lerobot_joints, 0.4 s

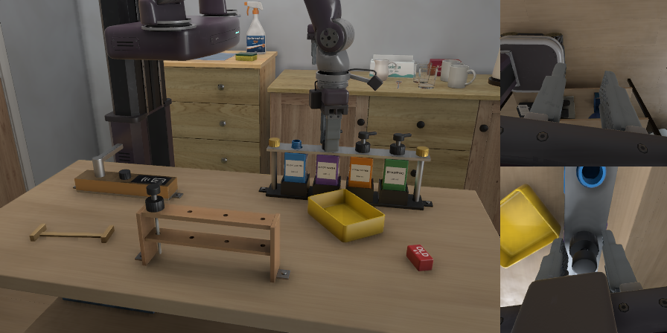R joints 13 43 35 78 0 25 148, 467 -283 131, 0 0 -100, -31 95 0, 40. L joints 30 24 36 99 0 21 -130, 365 367 202, 0 0 -100, 99 -17 0, 39. Torso joints 845. Base. Camera 555 -1223 453, -25 89 -38, 96 27 -2
{"right_j1.pos": 13.2, "right_j2.pos": 42.8, "right_j3.pos": 34.6, "right_j4.pos": 77.7, "right_j5.pos": 0.3, "right_j6.pos": 24.9, "right_j7.pos": 148.2, "right_grip.pos": 43, "left_j1.pos": 30.5, "left_j2.pos": 23.8, "left_j3.pos": 35.6, "left_j4.pos": 99.0, "left_j5.pos": 0.0, "left_j6.pos": 21.4, "left_j7.pos": -130.3, "left_grip.pos": 41, "t1.pos": 845.5, "forward.pos": 0.0, "left.pos": 0.0, "turn_left.pos": 0.0}

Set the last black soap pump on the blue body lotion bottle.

{"right_j1.pos": 13.2, "right_j2.pos": 41.2, "right_j3.pos": 34.3, "right_j4.pos": 78.7, "right_j5.pos": 0.3, "right_j6.pos": 25.8, "right_j7.pos": 148.7, "right_grip.pos": 43, "left_j1.pos": 30.5, "left_j2.pos": 23.8, "left_j3.pos": 35.6, "left_j4.pos": 99.0, "left_j5.pos": 0.0, "left_j6.pos": 21.3, "left_j7.pos": -130.3, "left_grip.pos": 41, "t1.pos": 845.5, "forward.pos": 0.1, "left.pos": 0.0, "turn_left.pos": 0.0}
